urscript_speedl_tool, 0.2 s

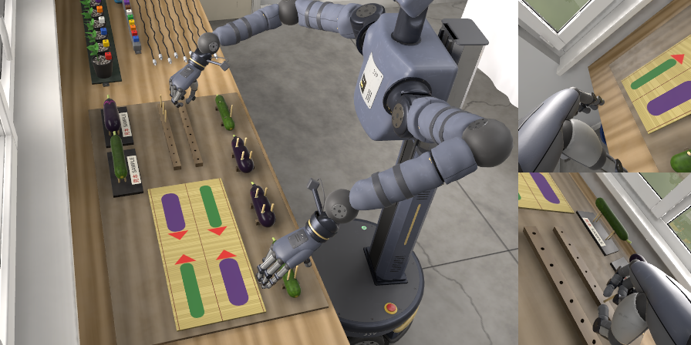R -179 1189 1560, -8 99 -5, -69 -10 -72, 5, tips 18 33 106, 18 61 108, 6 43 74, -10 40 66, -21 39 59. L 126 1069 806, 0 100 0, 94 0 34, 96, tips 15 12 123, 21 -106 124, 4 -106 125, -13 -107 122, -28 -104 102. Base. Camera 2042, 4 69 72, 100 -6 0

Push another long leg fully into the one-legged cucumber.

speedl(in_tool([-0.111, 0.130, 0.035, -0.08, -0.10, 0.60]), a=5) # right
rq_move(242) # right
set_thumb([0.000, 0.000, 0.000]) # right
set_index([0.000, 0.000, 0.000]) # right
set_middle([0.000, 0.000, 0.000]) # right
set_ring([0.000, 0.000, 0.000]) # right
set_little([0.000, 0.000, 0.000]) # right
speedl(in_tool([0.000, 0.000, 0.000, 0.00, 0.00, 0.00]), a=5) # left
rq_move(0) # left
set_thumb([0.000, 0.000, 0.000]) # left
set_index([0.000, 0.000, 0.000]) # left
set_middle([0.000, 0.000, 0.000]) # left
set_ring([0.000, 0.000, 0.000]) # left
set_little([0.000, 0.000, 0.000]) # left
set_base([0.000, 0.000, 0.00])
